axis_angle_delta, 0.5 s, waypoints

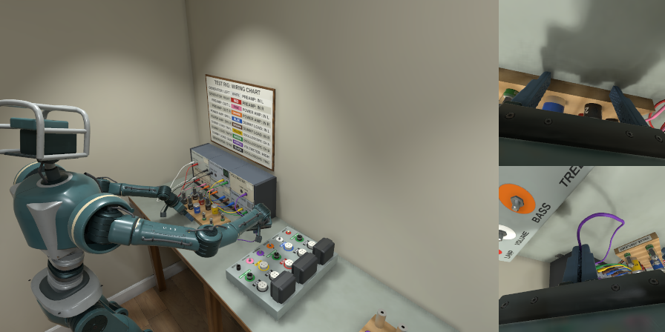R 623 -370 896, 36 40 -84, -75 67 0, 3. L 598 76 816, 48 -12 -87, 24 97 0, 95. Base. Camera -278 -1027 1779, 71 54 -44, 60 -80 -2

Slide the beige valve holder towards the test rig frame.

right position: 0.0 0.0 0.0; rotation: 0.38 0.52 0.76 0.1; gripper: 0.0
left position: 0.5 0.0 0.0; rotation: -0.40 -0.88 0.25 0.4
base: 0.0 0.0 0.0
